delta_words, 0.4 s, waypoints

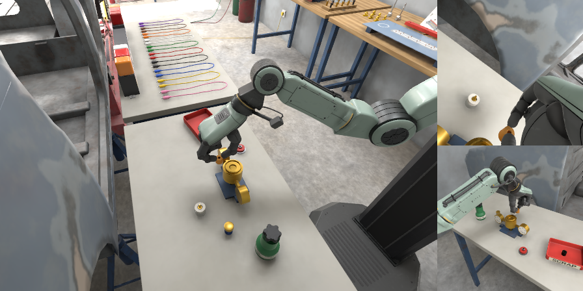R -1 522 441, -1 100 0, -95 -1 -31, 5, tips 22 38 129, 25 70 131, 8 54 75, -14 52 67. Camera 642, 0 73 69, 100 0 0

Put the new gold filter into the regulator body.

R right 38 down 6 near 4 tipright 1 close 5t500510495i501491495m500499501r500500500
